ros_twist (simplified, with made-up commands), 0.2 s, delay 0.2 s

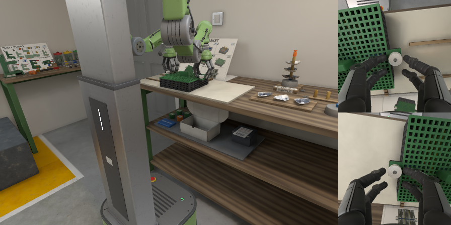R 492 -21 888, -1 0 -100, -15 99 0, 36, tips 18 -26 147, 18 26 146, -18 25 146, -18 -25 146. L 483 238 889, 0 0 -100, 12 99 0, 36, tips 19 26 146, 18 -26 146, -18 -25 146, -18 25 146. Base. Camera -502 -716 1180, 65 65 -40, 69 -72 -6

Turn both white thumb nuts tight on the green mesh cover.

right_twist: {linear: {x: -0.028, y: 0.025, z: -0.004}, angular: {x: 0.00, y: 0.01, z: 2.11}}
right_gripper: {position: 0.037}
right_thumb: {thumb_x: 0.000, thumb_y: 0.000, thumb_z: 0.000}
right_index: {index_x: 0.000, index_y: 0.000, index_z: 0.000}
right_middle: {middle_x: 0.000, middle_y: 0.000, middle_z: 0.000}
right_ring: {ring_x: 0.000, ring_y: 0.000, ring_z: 0.000}
left_twist: {linear: {x: -0.021, y: 0.031, z: -0.001}, angular: {x: 0.00, y: 0.00, z: 2.03}}
left_gripper: {position: 0.036}
left_thumb: {thumb_x: 0.000, thumb_y: 0.000, thumb_z: 0.000}
left_index: {index_x: 0.000, index_y: 0.000, index_z: 0.000}
left_middle: {middle_x: 0.000, middle_y: 0.000, middle_z: 0.000}
left_ring: {ring_x: 0.000, ring_y: 0.000, ring_z: 0.000}
cmd_vel: {linear: {x: 0.000, y: 0.000}, angular: {z: 0.00}}
